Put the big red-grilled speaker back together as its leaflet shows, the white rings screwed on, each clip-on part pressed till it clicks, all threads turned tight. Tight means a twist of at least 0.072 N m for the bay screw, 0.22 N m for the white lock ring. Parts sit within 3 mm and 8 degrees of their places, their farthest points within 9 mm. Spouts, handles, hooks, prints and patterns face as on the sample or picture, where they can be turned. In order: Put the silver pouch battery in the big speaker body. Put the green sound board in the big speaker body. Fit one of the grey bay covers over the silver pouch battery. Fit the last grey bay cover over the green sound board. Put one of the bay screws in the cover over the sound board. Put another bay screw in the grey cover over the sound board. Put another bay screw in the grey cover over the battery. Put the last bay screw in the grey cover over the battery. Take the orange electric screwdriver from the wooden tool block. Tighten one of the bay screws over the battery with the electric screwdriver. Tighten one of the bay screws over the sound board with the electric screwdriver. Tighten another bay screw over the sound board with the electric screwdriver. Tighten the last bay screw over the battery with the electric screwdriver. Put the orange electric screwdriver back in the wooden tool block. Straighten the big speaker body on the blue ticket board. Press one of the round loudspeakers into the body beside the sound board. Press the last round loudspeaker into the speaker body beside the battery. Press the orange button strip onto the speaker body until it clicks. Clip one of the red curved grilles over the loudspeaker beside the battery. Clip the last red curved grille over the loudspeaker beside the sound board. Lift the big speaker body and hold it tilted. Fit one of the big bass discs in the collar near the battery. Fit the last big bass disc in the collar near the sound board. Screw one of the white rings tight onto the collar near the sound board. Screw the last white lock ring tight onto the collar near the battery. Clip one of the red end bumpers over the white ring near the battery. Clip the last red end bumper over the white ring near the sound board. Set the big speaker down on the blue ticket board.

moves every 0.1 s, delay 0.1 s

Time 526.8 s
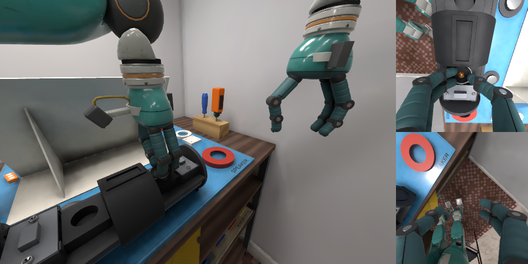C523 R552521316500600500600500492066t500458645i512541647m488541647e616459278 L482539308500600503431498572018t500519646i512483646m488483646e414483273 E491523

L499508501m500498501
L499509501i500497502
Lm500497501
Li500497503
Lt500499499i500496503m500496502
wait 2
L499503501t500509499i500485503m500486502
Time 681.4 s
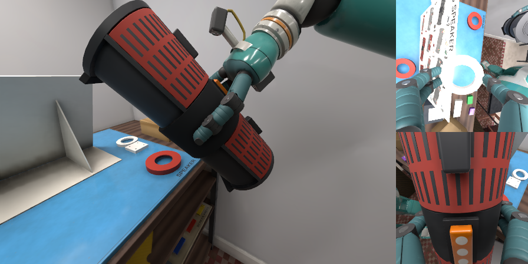C523 R501515307431572489485500599104t500439646i512560647m488560647e605498282 L404478299540591506586465462074t500547646i512455647m488456647e371457229 E491523

L556501500493482489500e501502504
L556504501493483489500e502502506
L555504501492484489500
L555503502491484489500
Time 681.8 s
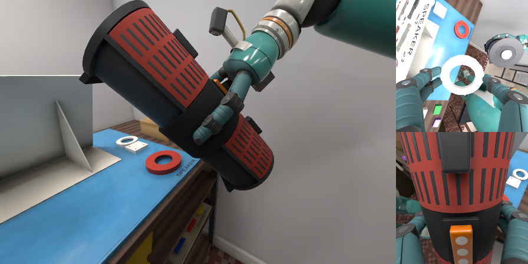C523 R501515306431572489485500599104t500439646i512560647m488560647e605498282 L429478299551585508586450490074t500547646i512455647m488456647e372459232 E491523

L555505502491484489500
L555505501491485489500
L553503500491486489500
L546503501492488490500
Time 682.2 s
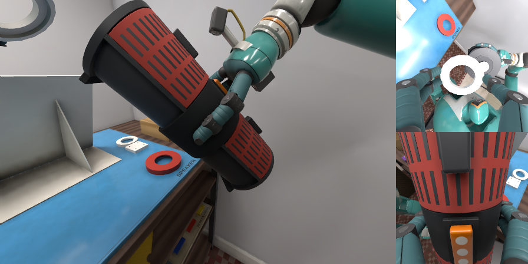C523 R501515307431572489485500599104t500439646i512560647m488560647e605498282 L451480300561579510578438514074t500547646i512455647m488456647e374461238 E491523

L537503501493490492500
L525501500495494495500
L515501500498497497500
L507500499
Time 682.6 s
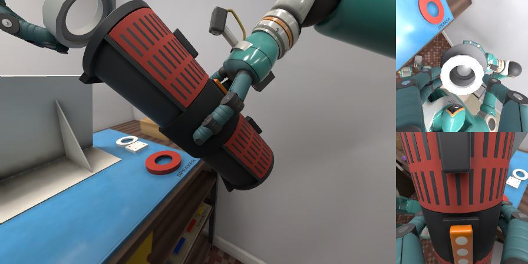C523 R501515306431572489485500599104t500439646i512560647m488560647e605498282 L468481301568573511567433531074t500547646i512455647m488456647e378463244 E491523

L502500499
hold
hold
L500503502500500499500
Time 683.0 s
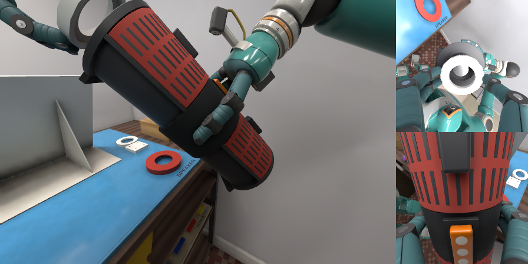C523 R501515307431572489485500599104t500439646i512560647m488560647e605498282 L470481301569572512566432532074t500547646i512455647m488456647e378463245 E491523

L501506505
L503508504
L505508503
L505507501
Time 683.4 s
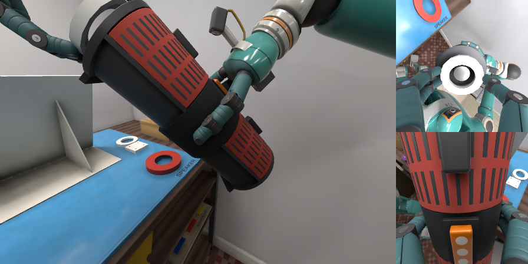C523 R501515307431572489485500599104t500439646i512560647m488560647e605498282 L471485303569571512565431532074t500547646i512455647m488456647e379465246 E491523

L504505500
L502502500
L501500500
hold
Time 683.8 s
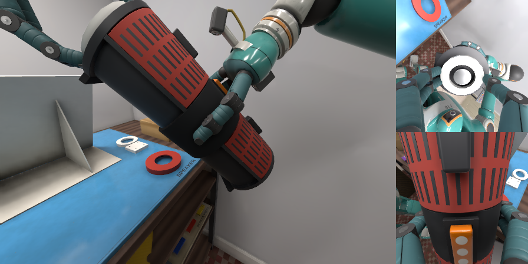C523 R501515307431572489485500599104t500439646i512560647m488560647e605498282 L473486303569571512565431532074t500547646i512455647m488456647e380466247 E491523

hold
Le499496498
Le498487496
L500500499500500499500e498478494
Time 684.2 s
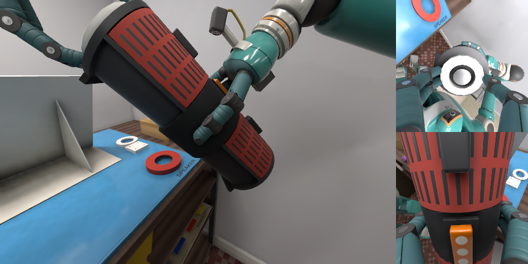C523 R501515307431572489485500599104t500439646i512560647m488560647e605498282 L473486303569571512565431532074t500547646i512455647m488456647e380466247 E491523

Le498476493
L500499499e500476494
Le501477494
Le502477494
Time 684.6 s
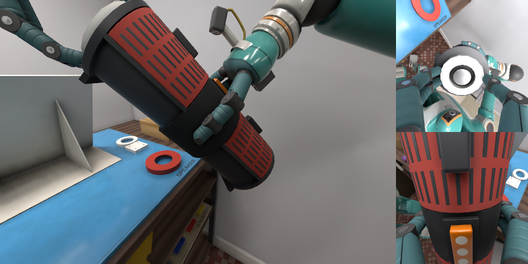C523 R501515307431572489484500599104t500439646i512560647m488560647e605498282 L473486303570571512565431532074t500547646i512455647m488456647e379453243 E491523

Le503478495
Le504479496
Le504480496
Le505480496
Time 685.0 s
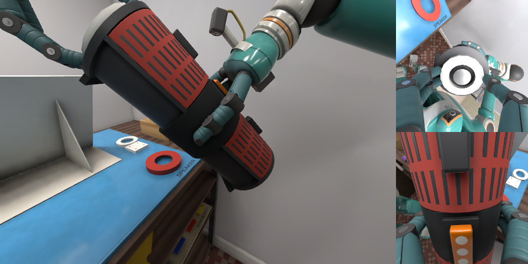C523 R501515306431572489484500599104t500439646i512560647m488560647e605498282 L473486303570571512565431532074t500547646i512455647m488456647e380444241 E491523

Rt500535499i500466500 Le505483497
hold
hold
hold
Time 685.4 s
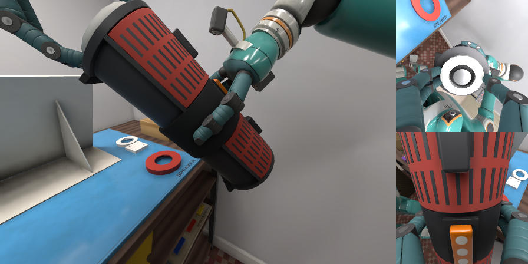C523 R501515307431572489484500599104t500439646i512560647m488560647e605498282 L473486303570571512565431532074t500547646i512455647m488456647e382439240 E491523

L501501500505505501500
L502501500511511502500
L502502499518518502500
L502502499524524503500
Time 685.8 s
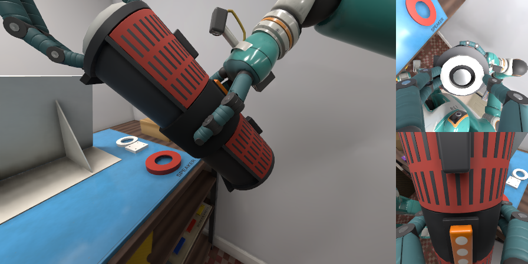C523 R501515307431572489485500599104t500439646i512560647m488560647e605498282 L473486303570571512570429510074t500547646i512455647m488456647e381441241 E491523

L502502500528528504500
L502501500530531505500
L501501499531532505500
L501501499532532505500
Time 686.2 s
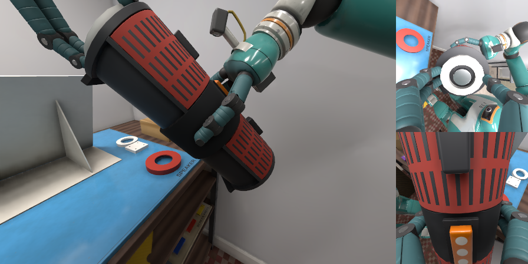C523 R501515307431572489485500599104t500439646i512560647m488560647e605498282 L473487303570571511566444449074t500547646i512455647m488456647e380446242 E491523

L502502499532531505500
L502501499532531505500
L501501499531532505500
L501502499531532506500
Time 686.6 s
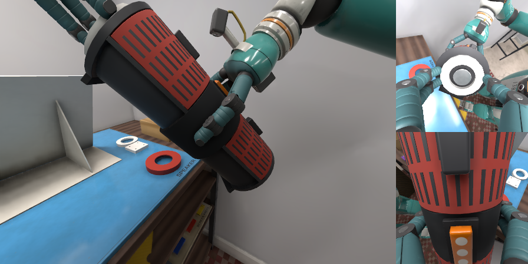C523 R501515307431572489484500599104t500439646i512560647m488560647e605498282 L473486303570570512533483407074t500547645i512455647m488456647e379452243 E491523

L501502500532532506500
L501502500532532505500
L501502500531531505500
L502501499532531505500
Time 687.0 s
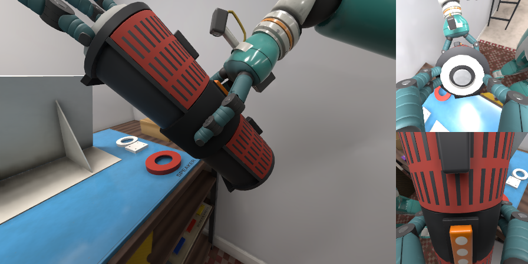C523 R501515307431572489485500599104t500439646i512560647m488560647e605498282 L473487303570571511485530406074t500547645i512455647m488456647e379457245 E491523

L502501499532532505500
L501501500532532505500
L501502500532531505500
L502502500532531505500
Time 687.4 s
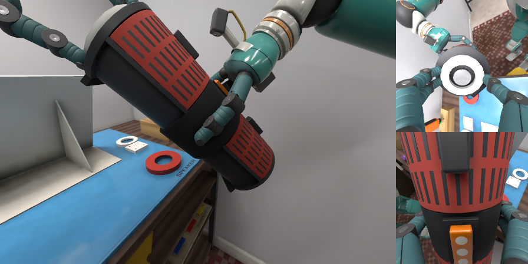C523 R501515307431572490485500599104t500439646i512560647m488560647e605498282 L473487303570571511444564447074t500547645i512455647m488456647e379463246 E491523

R499496499 L502501499532531505500
L502501500532531505500
L502501499532532505500
L502501500532532505500
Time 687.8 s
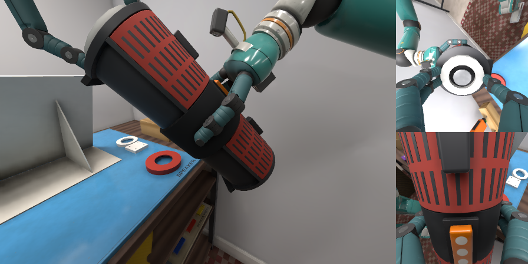C523 R501515307431572490485500599104t500439646i512560647m488560647e605498282 L474487303570571512428569512074t500547645i512455647m488456647e380468247 E491523

L501502500531531505500
L501502500531531505500
L502501499532532505500
L502502499532532506500
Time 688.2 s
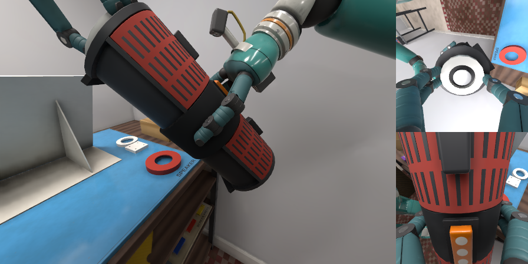C523 R501515307431572489485500599104t500439646i512560647m488560647e605498282 L474487303570570512445543571074t500547645i512455647m488456647e381473249 E491523

L501502500531531506500
L501502500531531506500
L502502500532532505500
L501502500531531505500
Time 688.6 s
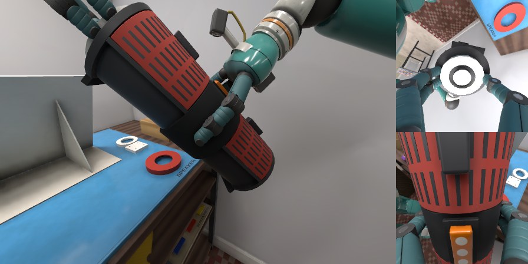C523 R501515307431572490485500599104t500439646i512560647m488560647e605498282 L474487303570571511479505598074t500547645i512455647m488456647e383477250 E491523

L501502500528527505500
L501501500522521504500
L501501500513511502500
hold
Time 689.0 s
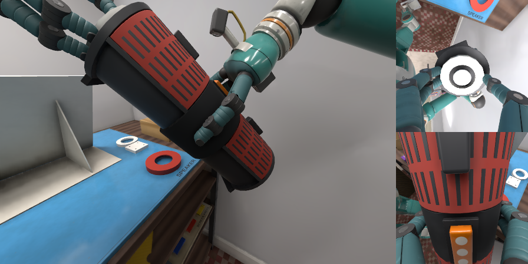C523 R501515307431572490485500599104t500439646i512560647m488560647e605498282 L474487303570571511517469594074t500547645i512455647m488456647e384481251 E491523

L502501500501500500500
hold
Lt500489500i500509500m500509500
L501502500t500497500i500502500m500502500
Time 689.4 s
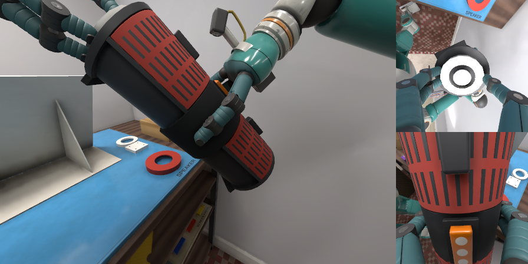C523 R501515307431572490485500599104t500439646i512560647m488560647e605498282 L474487303570571511518469593076t500547645i512455646m488455647e384481252 E491523

Lt500501500i500499500m500499500
Lt500502500i500498500m500498500
Lt500503500i500497500m500497500
Lt500505500i500495500m500494500
Lt500505500i500493500m500492500
Li500493500m500492500
hold
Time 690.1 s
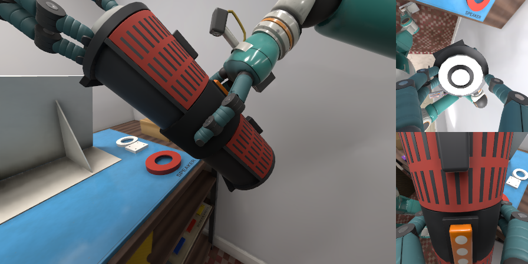C523 R501515306431572489484499599104t500439646i512560647m488560647e605498282 L474487303570571511518468593088t500553646i512448646m488449646e384481252 E491523

Li500499500m500495500
Li500501500
Li500502500
Lm500499500
L500500499
L499499499497496499500m500500501
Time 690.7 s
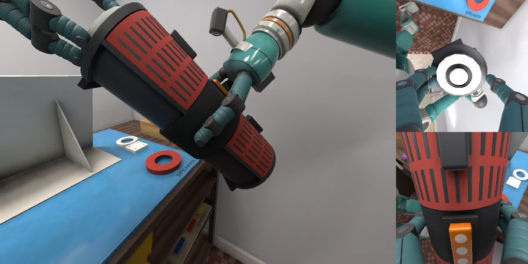C523 R501515306431572489484499599104t500438646i512560647m488560647e605498282 L474487303570571511518468593091t500554646i512446646m488445646e384481252 E491523

L498498499487486498500
L499499499478477497500
L500499500474474496500m500502500e496489497
L500500500474474495500
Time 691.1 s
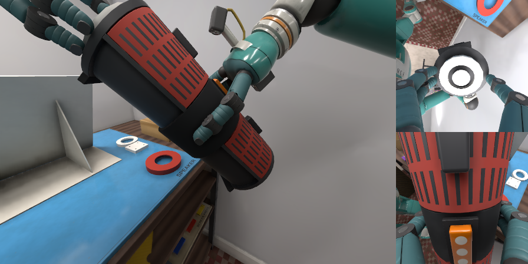C523 R501515306431572489484500599104t500438646i512560647m488560647e605498282 L473487303569571511493491599091t500554646i512447646m488445647e383478251 E491523

L500500500474473496500
L500500499477477497500m500501500
L502501500487487498500
L503502500
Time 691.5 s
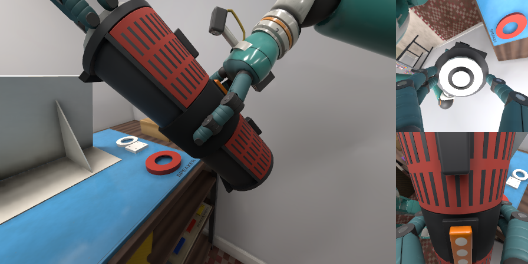C523 R501515306431572489484500599104t500439646i512560647m488560647e605498282 L473487303569572511461524589090t500554646i512447646m488446647e382476250 E491523

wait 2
Lt500499500i500503501
Lt500495500i500506500m500504500
Li500501500
Lm500505500
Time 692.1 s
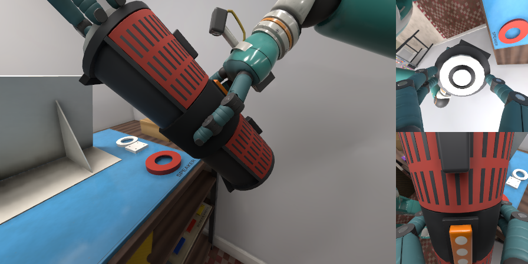C523 R501515307431572489485500599104t500439646i512560647m488560647e605498282 L474487303569571511459527587088t500552645i512448646m488448646e382476250 E491523

Lt500502500m500505500
Lm500505500
Lt500497500i500504500m500504500
Lt500490501i500509501m500508501
Lt500484500i500513501m500513501
Lt500484499
Lt500484499i500514500m500513500
hold
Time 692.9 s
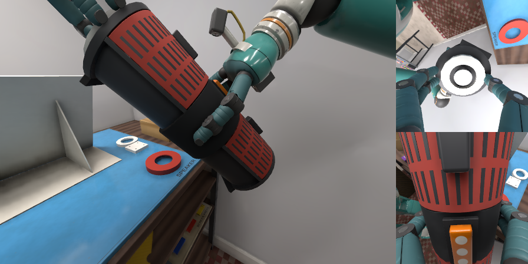C523 R501515307431572489485500599104t500439646i512560647m488560647e605498282 L474487303569571510459527587082t500548646i512449647m488449647e382476250 E491523

Lt500486499i500514500m500514500
hold
L500501500506505501500
L500501500515514502500
L501501500520519503500
L501501501521520504500
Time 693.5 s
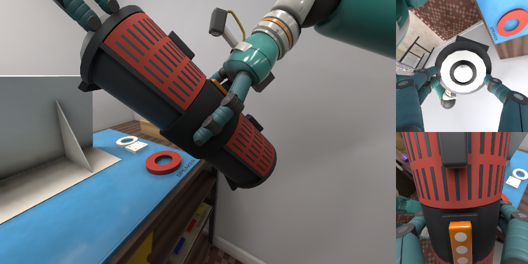C523 R501515307431572490485500599104t500439646i512560647m488560647e605498282 L474487303570570510475511596079t500547646i512449647m488452647e383478251 E491523

L500502501521520504500
L500502500522520504500
R501497499500500500500 L500500499498498500500
hold
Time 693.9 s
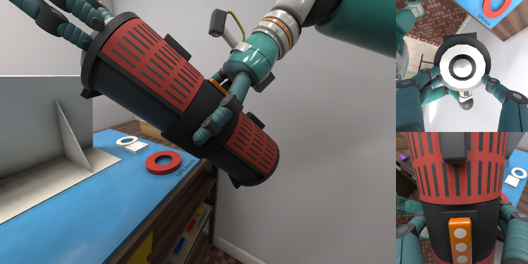C523 R501516307432572491487499599104t500438646i512560647m488559647e605498282 L474487303570570510491495599073t500544645i512454647m488452647e384479251 E491523

R501497500 Lt500485499i500514499m500516499
L500500501500499500500
hold
hold
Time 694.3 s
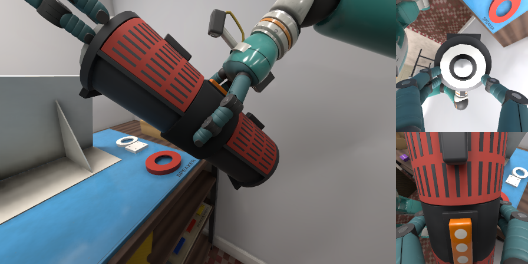C523 R501516307432573490486500599104t500438646i512559647m488559647e605498282 L474487303570570510487499599072t500543646i512455647m488453647e384479251 E491523

L500500500502502501500
L500500500505504501500
L500500500504503500500
hold
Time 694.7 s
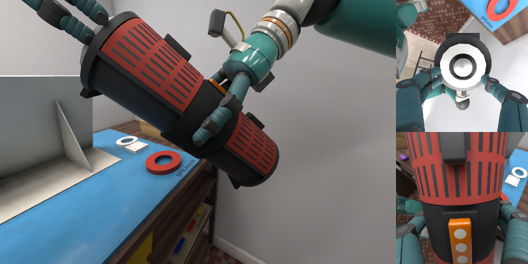C523 R501516307432573491487499599104t500438646i512560647m488559647e605498282 L474487303570570510491495599072t500543646i512455647m488453647e384480251 E491523

R501497499
hold
Lt500488498i500511499m500513499
Lt500495500i500504500m500505500
Lt500501500i500499500m500499500
Lt500502500i500498500m500498500
L500500499501501501500t500503500i500497500m500497500
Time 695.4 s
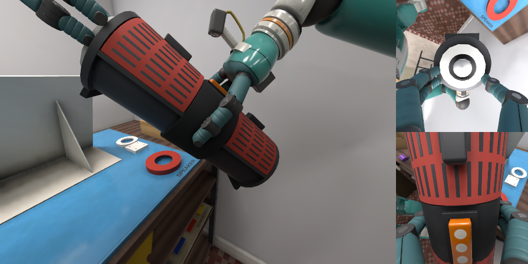C523 R501516307432573491487499599104t500438646i512559647m488559647e605498282 L474487303571570510491495599075t500544646i512453647m488451647e384480251 E491523

Lt500504500i500497500m500496500
Lt500509500i500493500m500493500
Lt500509500i500495500m500494500
Li500497500m500498500
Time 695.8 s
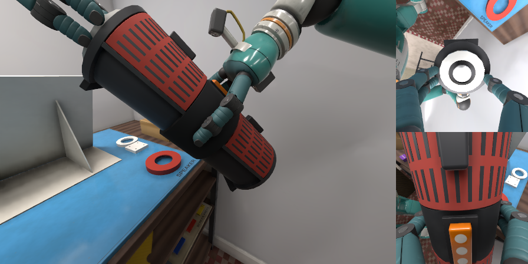C523 R501515307432572491486499599104t500438646i512559647m488559647e605498282 L474487303570571510492494599087t500551646i512448647m488446647e384480251 E491523

Lt500502500m500502500
hold
hold
L499499499
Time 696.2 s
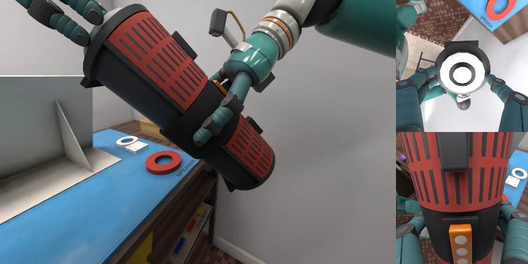C523 R501515307431572491486499599104t500438646i512559647m488559647e605498282 L474487303570571510492494599091t500555646i512447647m488446647e384480251 E491523

hold
L498498500
L497498500
L497497499
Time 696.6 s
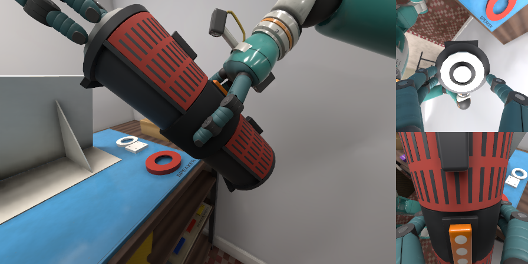C523 R501515307431572491486499599104t500438646i512559647m488559647e605498282 L473486303570571510492494599091t500555646i512447647m488447647e384479251 E491523

L495495498
L493492498
L491491499
L491491499
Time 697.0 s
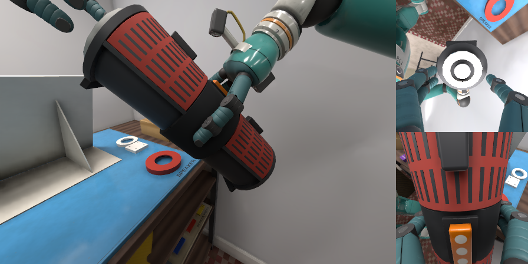C523 R501515307431572491486499599104t500438646i512559647m488559647e605498282 L470483302570571510492494599091t500555646i512447647m488447647e382478250 E491523

L494494499
L498497499
hold
hold
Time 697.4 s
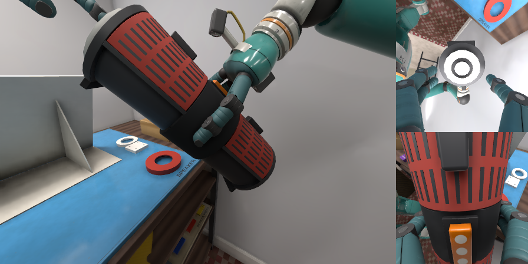C523 R501516307431572491486499599104t500438646i512559647m488559647e605498282 L469481302570571510492494599091t500555646i512447647m488447647e382477249 E491523

L496500500500500502500
L491501501500500504500
L484501502499500508500
L477502504498500512500
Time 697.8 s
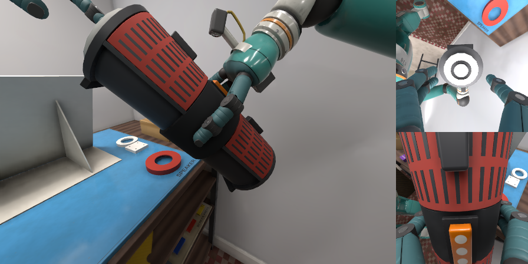C523 R501516307431572491486499599104t500438646i512559647m488559647e605498282 L464482303565575509492494600091t500555646i512447647m488447647e382475249 E491523

L468502506498500517500e500477501
L461503507497500521500
L456503507497500523500
L454504507497500524500
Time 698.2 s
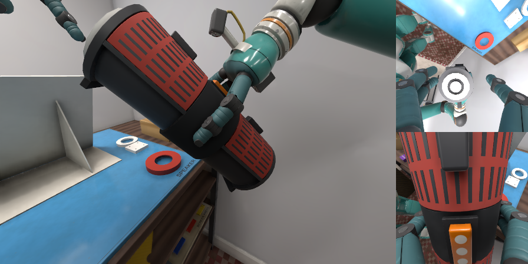C523 R501516307431572491486499599104t500438646i512559647m488559647e605498282 L447484306541591506494496600091t500555646i512447647m488447647e382465250 E491523

L455504508497499524500e502471499
L459503507497499522500e502465496
L466502505498500518500e503472496
L473502504498500514500e503481498
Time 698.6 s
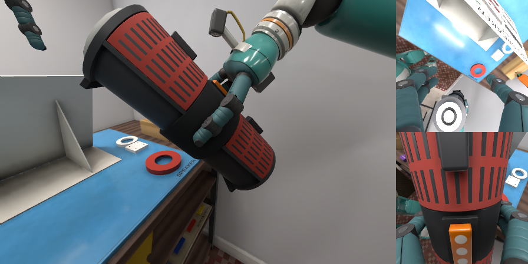C523 R501516307431572491486499599104t500438646i512559647m488559647e605498282 L429485309510599502494499600091t500555646i512447647m488447647e383453249 E491523

L481502503499500510500e502487499
L489502502500500506500e501492500
L496499500500500503500e501495499
L499500499
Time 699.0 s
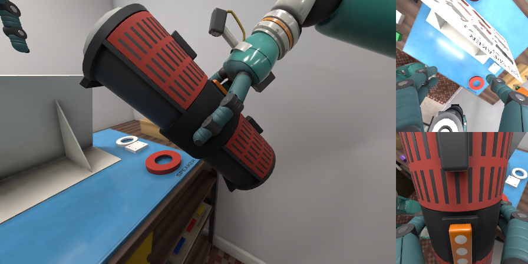C523 R501515307431572491486499599104t500438646i512559647m488559647e605498282 L423485310500600500494500600091t500555646i512447647m488447647e384449249 E491523

hold
hold
hold
hold
Le500495498
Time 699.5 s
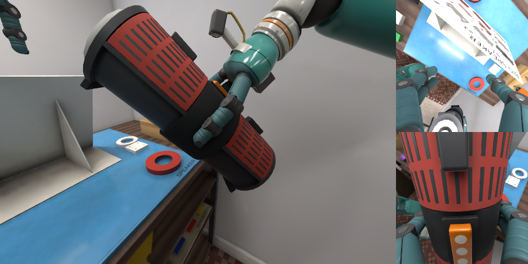C523 R501516307431572491486499599104t500438646i512559647m488559647e605498282 L422486310499600500494500600091t500555646i512447647m488447647e384449249 E491523

L501500500e501485495
Le502479493
L500500499e503478493
Le504478493
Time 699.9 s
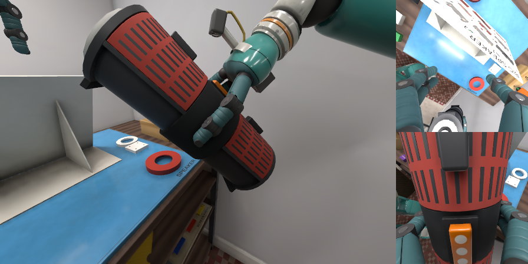C523 R501516307431572491486499599104t500438646i512559647m488559647e605498282 L423486310499600500494500600091t500555646i512447647m488447647e385444247 E491523

Le505479494
Le506479494
Le507480495
L501500499e508480495
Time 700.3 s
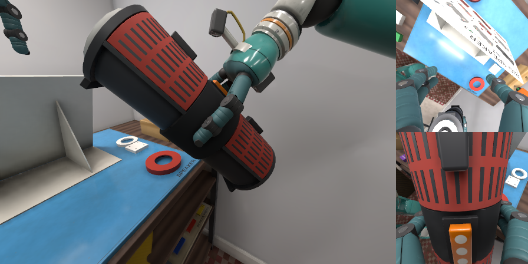C523 R501516307431572491486499599104t500438646i512559647m488559647e605498282 L422486310499600500494499600091t500555646i512447647m488447647e387432243 E491523

Le508481495
Le510480496
Rt500537499i500468500 Le511480496
Le513479496
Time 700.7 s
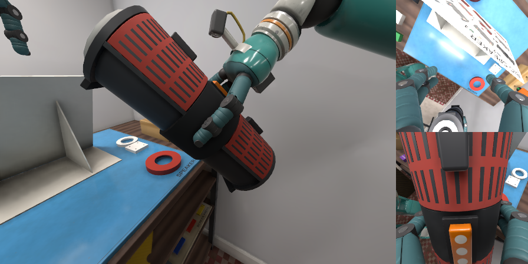C523 R501516307431572490486499599104t500438646i512559647m488559647e605498282 L423486310499600501494499600091t500555646i512447647m488447647e391423241 E491523

L500500499e514480497
L500500499499500500500e515480496
Le516482499
L500500500e516482497
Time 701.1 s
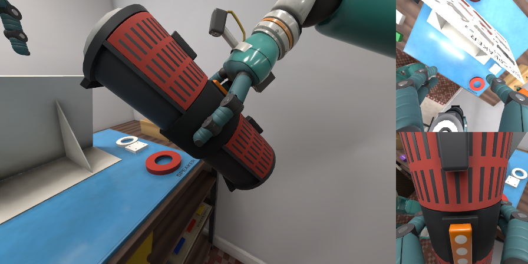C523 R501516307431572491486499599104t500438646i512559647m488559647e605498282 L423486310499600500494500600091t500555646i512447647m488447647e396417240 E491523

Le518482498
Le520481498
Le520483500
Le514489500
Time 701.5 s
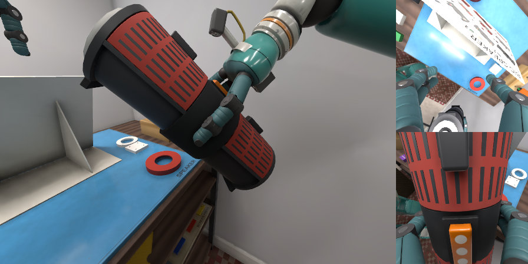C523 R501516307431572491486499599104t500438646i512559647m488559647e605498282 L423486310499600500494500600091t500555646i512447647m488447647e404409239 E491523

hold
hold
hold
hold
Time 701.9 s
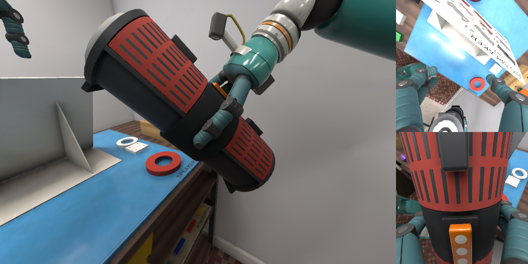C523 R501516307431572491486499599104t500438646i512559647m488559647e605498281 L422487310499600500494500600091t500555646i512447647m488447647e408407239 E491523

hold
L500500499 B502499493
B506497480
B510495464
